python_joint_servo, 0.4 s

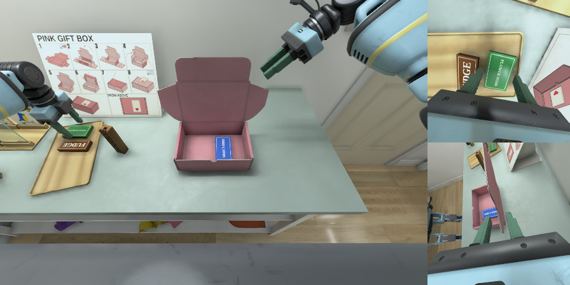R joints 115 31 -70 59 121 -88 -57, 626 -150 1048, -10 70 -70, 99 2 -12, 32. L joints 110 49 -90 46 91 -82 -93, 606 528 837, 0 -1 -100, 100 -1 0, 65. Torso joints 393. Base. Head 0 53. Camera 194 0 1288, 60 0 -80, 0 -100 0
right.servo_j([2.013, 0.545, -1.214, 1.036, 2.103, -1.544, -0.989])
right.gripper.move(0.032)
left.servo_j([1.915, 0.857, -1.573, 0.805, 1.588, -1.428, -1.631])
left.gripper.move(0.065)
torso.move(0.393)
base.move(0.000, 0.000, 0.000)
head.move(-0.001, 0.925)

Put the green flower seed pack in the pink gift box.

left.servo_j([1.883, 0.845, -1.566, 0.783, 1.587, -1.401, -1.640])
